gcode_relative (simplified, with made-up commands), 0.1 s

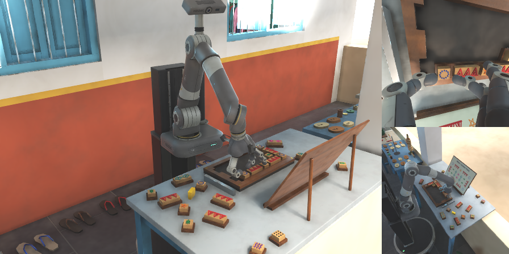R 510 17 936, -4 25 -97, -16 95 25, 30, tips 0 -29 158, 30 96 176, 0 25 160, -30 95 176. Base. Camera 1534 -842 1652, -80 47 -36, 51 86 -2

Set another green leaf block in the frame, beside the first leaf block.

G91 G1 X-1.9 Y-6.4 Z8.8 A0.0 B-0.1 C-0.5 S32.4
M100 (index) 0.0 8.0 -4.0
M100 (ring) 0.0 7.0 -4.0
